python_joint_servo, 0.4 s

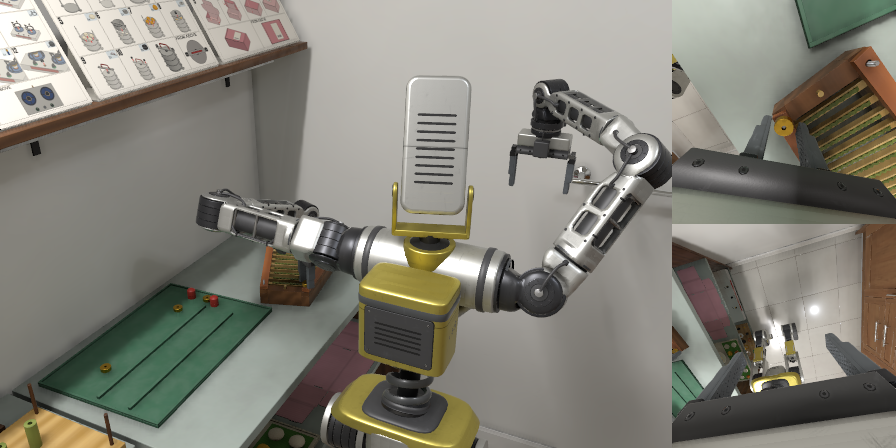R joints 154 29 -121 88 -38 99 -132, 376 -148 434, 0 0 -100, 0 -100 0, 110. L joints 40 100 -58 120 88 -72 -9, 296 430 75, 0 0 -100, 54 84 0, 35. Torso joints 389. Base. Camera -1030 -328 960, 81 41 -42, 44 -90 -1
right.servo_j([2.679, 0.500, -2.112, 1.538, -0.658, 1.735, -2.299])
right.gripper.move(0.110)
left.servo_j([0.705, 1.738, -1.007, 2.099, 1.528, -1.252, -0.166])
left.gripper.move(0.035)
torso.move(0.389)
base.move(0.000, 0.000, 0.000)

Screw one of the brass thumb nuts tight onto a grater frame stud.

right.servo_j([2.679, 0.501, -2.112, 1.540, -0.658, 1.734, -2.299])
left.servo_j([0.765, 1.735, -1.062, 2.099, 1.525, -1.259, 0.680])
